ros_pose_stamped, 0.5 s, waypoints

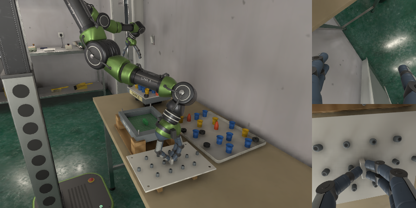R 325 -649 76, 11 -1 -99, 99 -8 11, 3, tips 0 -11 144, 12 9 146, -12 9 146. L 648 447 242, 0 1 -100, -77 64 1, 126, tips 0 75 145, 12 -74 147, -12 -74 147. Base. Camera -23 -1156 535, 45 80 -38, 87 -49 1
right_pose: {position: {x: 0.3248, y: -0.6491, z: 0.0760}, orientation: {x: 0.733, y: 0.678, z: 0.035, w: 0.042}}
right_gripper: {position: 0.0035}
right_thumb: {thumb_x: 0.0000, thumb_y: -0.0113, thumb_z: 0.1440}
right_index: {index_x: 0.0115, index_y: 0.0093, index_z: 0.1462}
right_middle: {middle_x: -0.0115, middle_y: 0.0093, middle_z: 0.1462}
left_pose: {position: {x: 0.6485, y: 0.4474, z: 0.2417}, orientation: {x: 0.423, y: -0.906, z: -0.004, w: 0.000}}
left_gripper: {position: 0.1261}
left_thumb: {thumb_x: 0.0000, thumb_y: 0.0752, thumb_z: 0.1454}
left_index: {index_x: 0.0115, index_y: -0.0741, index_z: 0.1465}
left_middle: {middle_x: -0.0115, middle_y: -0.0741, middle_z: 0.1465}
base: {forward: 0.0000, left: 0.0000, turn_left: 0.000}

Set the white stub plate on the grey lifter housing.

right_pose: {position: {x: 0.3352, y: -0.5782, z: 0.1733}, orientation: {x: 0.583, y: 0.810, z: 0.036, w: 0.048}}
right_gripper: {position: 0.0000}
right_thumb: {thumb_x: 0.0000, thumb_y: 0.0155, thumb_z: 0.1282}
right_index: {index_x: 0.0115, index_y: -0.0130, index_z: 0.1344}
right_middle: {middle_x: -0.0115, middle_y: -0.0129, middle_z: 0.1345}
left_pose: {position: {x: 0.6481, y: 0.4473, z: 0.2419}, orientation: {x: 0.423, y: -0.906, z: -0.003, w: 0.000}}
base: {forward: 0.0002, left: -0.0003, turn_left: 0.000}
